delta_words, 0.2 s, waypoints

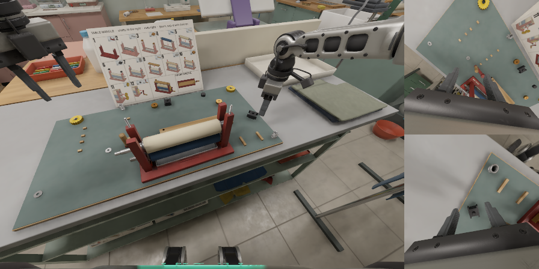R 233 353 430, 0 100 0, -47 0 -88, 59. L -331 191 302, 0 100 0, 57 0 82, 57. Base. Head 0 50. Camera 1310, 0 77 64, 100 0 0

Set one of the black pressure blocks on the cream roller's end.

R left 13 down 8 away 7 close 9 L right 0 B500500500
